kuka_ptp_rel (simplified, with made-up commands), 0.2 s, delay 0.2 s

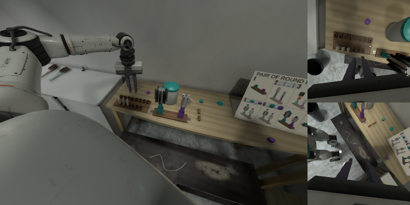R joints 118 64 -98 104 -65 89 -29, 443 -263 328, 9 28 -96, 95 -32 0, 51. L joints 112 71 -117 93 -83 84 59, 448 449 176, 0 0 -100, 64 -77 0, 21. Torso joints 326. Base. Head 38 46. Camera 134 49 576, 55 43 -72, 61 -79 0

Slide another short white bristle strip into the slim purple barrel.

L: PTP_REL {A1 -3.49, A2 0.96, A3 -0.90, A4 -2.02, A5 -0.47, A6 -3.85, A7 -8.05}
